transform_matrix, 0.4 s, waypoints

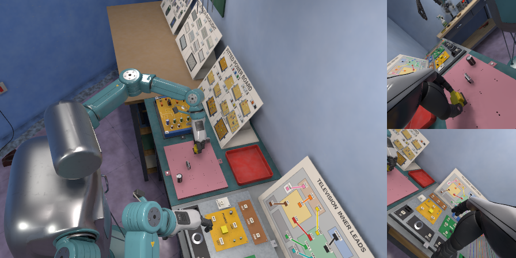R 404 -252 1120, 0 0 -100, 100 0 0, 96, tips 15 -12 123, 21 106 124, 4 106 125. L 569 160 922, 0 -3 -100, -3 100 -3, 18, tips 15 -24 124, 15 -70 125, 6 -44 67. Base. Camera 317 -536 1916, 20 61 -76, 96 -28 3
right matrix: -0.001 1.000 0.000 0.404 1.000 0.001 0.000 -0.252 0.000 0.000 -1.000 1.120; gripper: 0.096; thumb: 0.015 -0.012 0.123; index: 0.021 0.106 0.124; middle: 0.004 0.106 0.125
left matrix: -1.000 -0.026 -0.004 0.569 -0.026 0.999 -0.027 0.160 0.005 -0.027 -1.000 0.922; gripper: 0.018; thumb: 0.015 -0.024 0.124; index: 0.015 -0.070 0.125; middle: 0.006 -0.044 0.067
base: 0.000 0.000 0.000

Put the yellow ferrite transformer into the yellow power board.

left matrix: -1.000 -0.030 -0.005 0.569 -0.030 0.999 -0.027 0.161 0.006 -0.026 -1.000 0.925; gripper: 0.003; thumb: 0.017 -0.039 0.121; index: 0.017 -0.055 0.121; middle: 0.006 -0.044 0.063
